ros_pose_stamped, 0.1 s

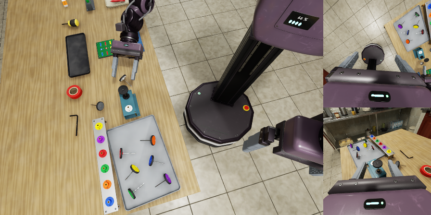R 329 -506 146, 91 16 -39, 17 -98 0, 64. L 510 -52 375, 0 0 -100, 0 -100 0, 110. Camera 618 -242 703, -36 -14 -92, -34 94 -1
right_pose: {position: {x: 0.3292, y: -0.5059, z: 0.1459}, orientation: {x: -0.831, y: -0.071, z: -0.550, w: 0.049}}
right_gripper: {position: 0.0640}
left_pose: {position: {x: 0.5098, y: -0.0517, z: 0.3748}, orientation: {x: -1.000, y: 0.000, z: 0.001, w: 0.001}}
left_gripper: {position: 0.1100}

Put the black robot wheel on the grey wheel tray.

right_pose: {position: {x: 0.3283, y: -0.5051, z: 0.1468}, orientation: {x: -0.831, y: -0.071, z: -0.550, w: 0.049}}
left_pose: {position: {x: 0.5098, y: -0.0516, z: 0.3748}, orientation: {x: -1.000, y: 0.000, z: 0.000, w: 0.001}}
